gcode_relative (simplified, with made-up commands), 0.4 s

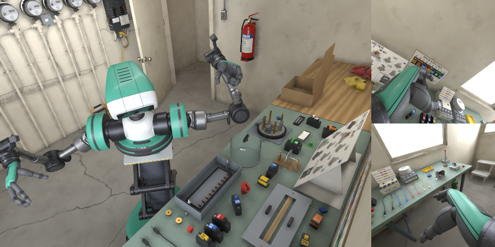R 422 -376 243, 12 70 -71, 98 -18 -1, 96, tips 15 -12 123, 21 106 124, 4 106 125, -13 107 122, -28 104 102. L 267 407 518, 87 -41 -27, -42 -91 -1, 37, tips 15 -11 124, 16 -83 125, 6 -44 75, -10 -40 66, -21 -39 60. Base. Camera 1083 203 912, -82 3 -57, 9 99 -9

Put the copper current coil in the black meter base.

T2 G91 G1 X7.9 Y7.1 Z-0.9 A0.2 B0.7 C1.0 S37.3
